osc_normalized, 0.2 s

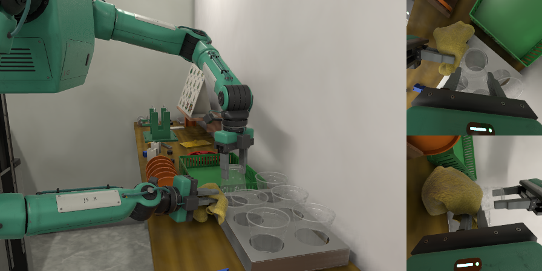R 464 5 81, 87 46 -17, 15 8 99, 12. L 527 36 138, 1 -1 -100, 82 57 0, 59. Base. Camera 347 -816 452, 11 97 -23, 99 -11 0

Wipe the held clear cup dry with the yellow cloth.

[0.021, -0.019, 0.067, 0.000, 0.000, 0.000, 0.87, 0.000, 0.002, 0.000, 0.000, 0.000, 0.000, -0.02, 0.000, 0.000, 0.000]
